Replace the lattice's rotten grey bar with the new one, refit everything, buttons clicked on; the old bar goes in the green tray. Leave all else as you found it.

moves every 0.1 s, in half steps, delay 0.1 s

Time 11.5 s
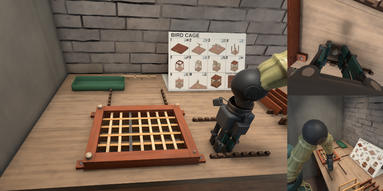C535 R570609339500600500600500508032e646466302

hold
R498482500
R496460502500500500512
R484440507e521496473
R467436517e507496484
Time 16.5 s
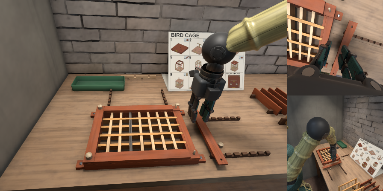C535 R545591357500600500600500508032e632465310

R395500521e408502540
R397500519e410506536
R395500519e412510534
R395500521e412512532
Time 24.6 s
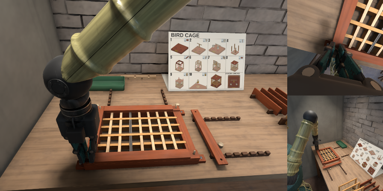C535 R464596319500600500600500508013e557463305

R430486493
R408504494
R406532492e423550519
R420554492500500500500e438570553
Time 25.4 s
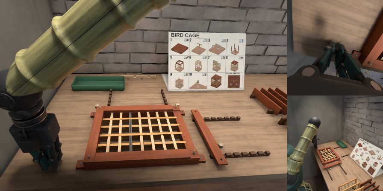C535 R438607316501600499600499508013e537483318

Re501512514
R500504500
hold
hold
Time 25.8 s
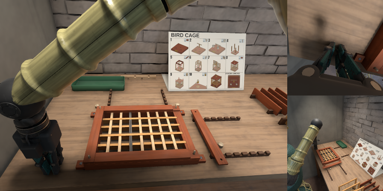C535 R438609316500600500600500508013e538484319

R500504500500500500519
hold
hold
hold
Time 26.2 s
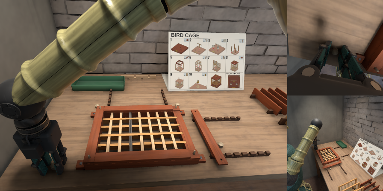C535 R438609316500600500600500508032e538484319

hold
hold
R500480498
R502458502500500500512
R513438517e536480506
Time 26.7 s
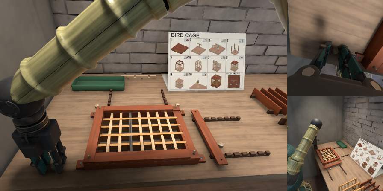C535 R438605317500600500600500508034e539482318

R526434537e551482516
R541456564e559490525
R553484578e559500535
R560498587e558506539
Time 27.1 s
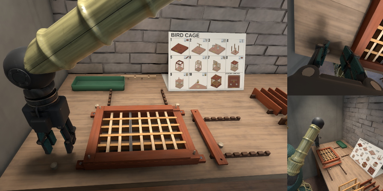C535 R446596329500600500600500508044e552480324

R560500587e558508537
R558500583e555510532
R551502574e547510528
R538516554
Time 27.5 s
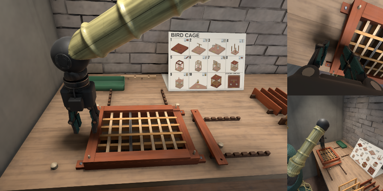C535 R457596345500600500600500508044e562481330

R521530531
R507530512
R500522502
R500512498
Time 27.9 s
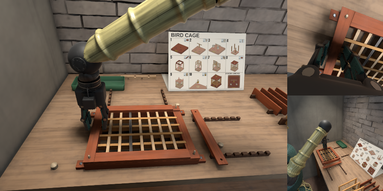C535 R461602351500600500600500508044e565484334

hold
hold
R500498500500500500460
R500500500500500500460
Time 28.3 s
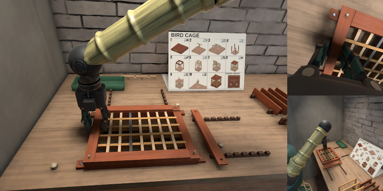C535 R462602351500600500600500508044e564484334

R500500500500500500460
R500500498500500498470
hold
R500500500500500500500
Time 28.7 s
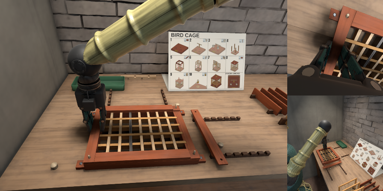C535 R461602351501600500600499508029e564484333

hold
hold
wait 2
R500480500e508496498
R498462500e512490495
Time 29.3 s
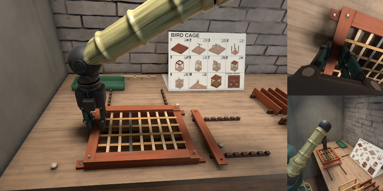C535 R461602351501600500600499508029e565484333

R484458497e500492492
R464470496e478500493
R438494497e450514496
R422518495e430528499
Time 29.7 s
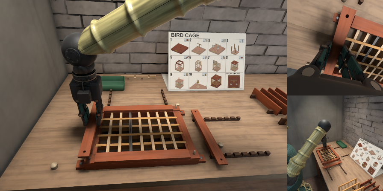C535 R456594351501600500600499508029e560484332

R436548495e434536503
R460566498e452538508
R484560499e471530511
R498544500e486518509
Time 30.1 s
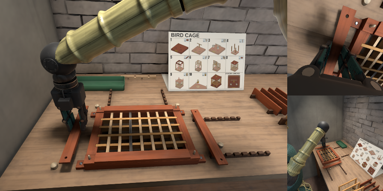C535 R444605350501600499600499508029e549492334

R500522500
R500508498
hold
hold
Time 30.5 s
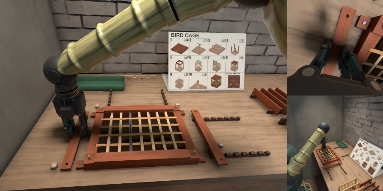C535 R444609350500600500600500508029e548493334

R500502500500500500514
hold
hold
hold
hold
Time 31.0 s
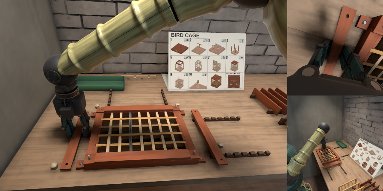C535 R444609350500600500600500508044e548493334

hold
R500484500
R502466498
R515444489
R529434481500496500500e543462488
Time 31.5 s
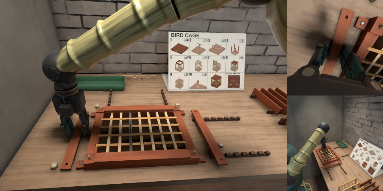C535 R444606350500600500600500508044e549491333

R535450478500472500500e552478504
R539480476500444500500e553498520
R551498470500432498500e561506527
R564498459500430498500e569504527
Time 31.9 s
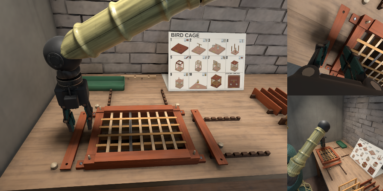C535 R453596345500600500593500536044e563486335

R572498453498430500500
R572500453498430500500
R572502453498428498500e573512525
R572502453498428498500e571518527
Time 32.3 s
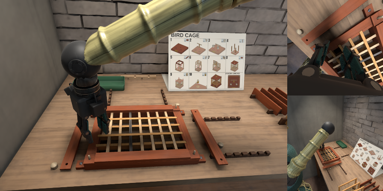C535 R468596335500600501562500579044e580487340

R572502455498430498500e571518523
R570500455500432500500e567518519
R560500461500438500500e557520519
R547504470498448498500e543520518
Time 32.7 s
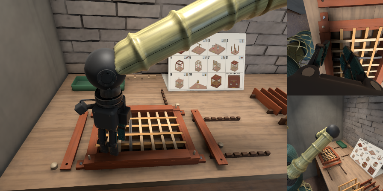C535 R484596325499600501514499599044e595490344

R531518479498466498500e523518513
R519528487498484498500e508516510
R508528492e498512508
R502522498500500500460e494508506
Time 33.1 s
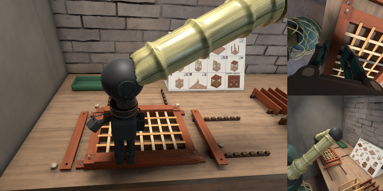C535 R490600321500600500492500600044e597494347

R500512500500500500460
R500504500500500500460
R500500500
hold
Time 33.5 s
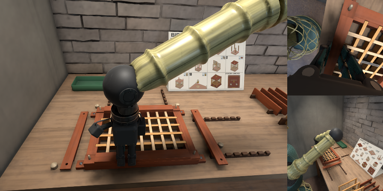C535 R490602321500600500492500600029e597494347

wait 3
R500488500
R500474498
R500468498
R500468502
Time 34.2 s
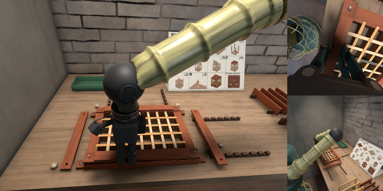C535 R490598321500600500492500600029e598492345

R499470516e512498499
R497472534e514506505
R495484562e514516511
R492496582e513524517
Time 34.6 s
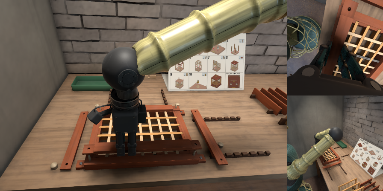C535 R490592326500600500492500600029e602493346

R492500594e509528518
R492500600e505526516
R492500600e503526516
R492500600e499526516
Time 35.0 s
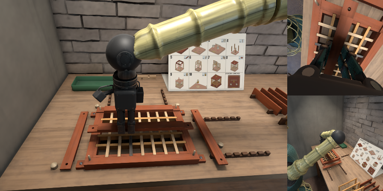C535 R488592344500600499492501600029e603498349

R492500602e495524516
R494500600e493524516
R492500600e489526516
R492500600e485526515
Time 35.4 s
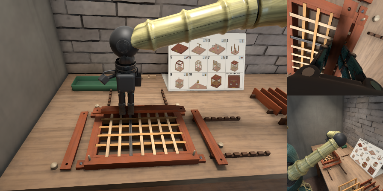C535 R486592369500600499492501600029e602506354

R492500600e481526515
R492502600e477528515
R492518594e473532517
R492534584e473536517
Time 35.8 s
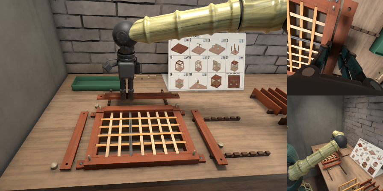C535 R485593391500600499492501600029e597513358

R494548556e481534515
R497552524e489530514
R498540506
R498526500
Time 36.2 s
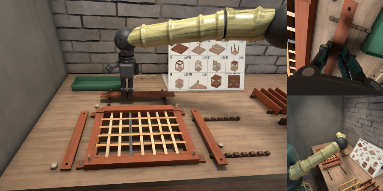C535 R484602401500600499492501600029e595519361

R500512498
hold
hold
R500502500
